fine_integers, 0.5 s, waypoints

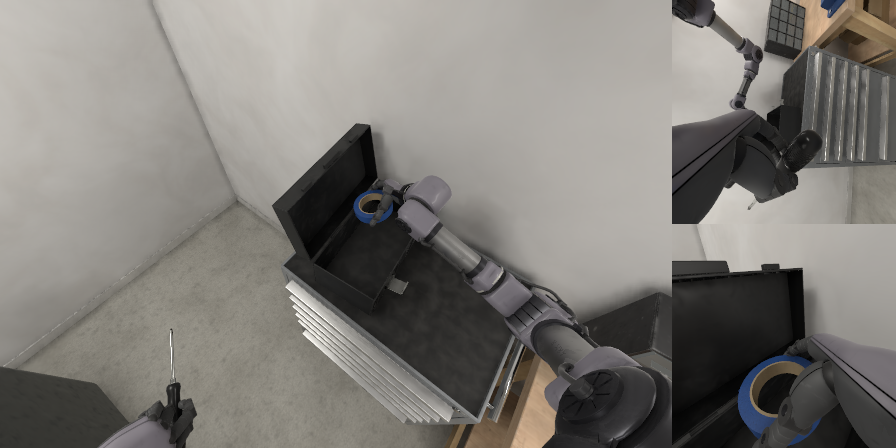R 542 -471 1160, 32 38 -87, 69 -72 -6, 96, tips 16 -15 122, 26 109 121, 5 109 122, -17 115 116, -42 110 98. L 414 162 1200, 56 -31 -77, 39 92 -8, 20, tips 15 -30 124, 22 -65 125, 5 -64 125, -12 -43 56, -28 -40 51. Base. Head -40 54. Camera 215 -47 1804, 44 -38 -81, -65 -76 0
54171,-47084,116043,-26295,-10302,-6634,9600,1611,-1531,12167,2631,10861,12144,500,10898,12246,-1705,11524,11589,-4154,11017,9764,41399,16194,120043,4598,24306,-2747,1959,1539,-2989,12403,2205,-6487,12530,500,-6409,12478,-1179,-4302,5588,-2770,-3994,5078,0,0,0,-7059,9501

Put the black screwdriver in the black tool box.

56076,-53841,112677,-28692,-5803,-6840,9364,1663,-135,12578,2535,10110,12362,500,10044,12361,-1754,11504,11595,-4190,11031,9770,41403,16194,120068,4603,24312,-2754,501,1655,-4546,11963,2110,-5543,12251,500,-5685,12208,-1170,-4310,5590,-2740,-3966,5124,-21,8,-1,-7056,9500
